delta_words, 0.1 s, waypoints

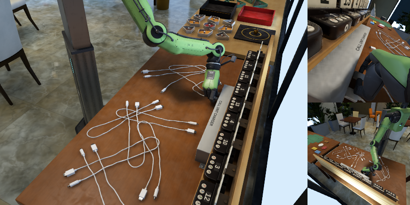R 283 712 848, 19 97 -12, -45 -2 -89, 6, tips 15 33 106, 18 62 108, 7 46 62, -10 44 55. Base. Camera 1536, 0 65 76, 100 -1 0

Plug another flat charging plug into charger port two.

R right 4 near 2 tipnear 1 close 6t501503499i501497499m500499501r500499501 B500500500
